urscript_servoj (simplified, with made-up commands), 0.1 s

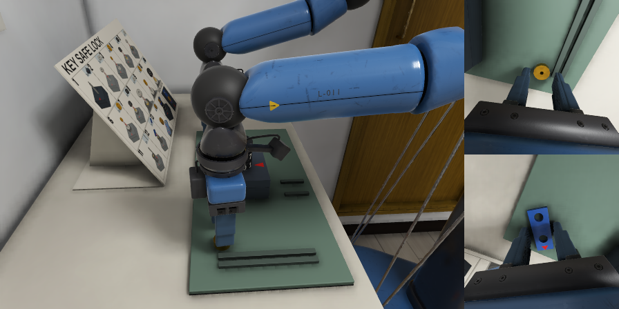R joints -3 26 48 -1 -76 -36, 567 -192 29, -2 -1 -100, -64 77 0, 40. L joints -7 23 59 0 -81 14, 562 153 54, 0 0 -100, -11 99 0, 39. Torso joints 815. Base. Camera 576 501 426, -7 -83 -55, -100 7 1
right: servoj([-0.0537, 0.4616, 0.8457, -0.0109, -1.3262, -0.6338])
right: rq_move(147)
left: servoj([-0.1297, 0.4017, 1.0259, 0.0013, -1.4224, 0.2363])
left: rq_move(150)
set_torso([0.815])
set_base([0.000, 0.000, 0.0000])

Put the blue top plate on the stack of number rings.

right: servoj([-0.0543, 0.4654, 0.8274, -0.0110, -1.3092, -0.6330])
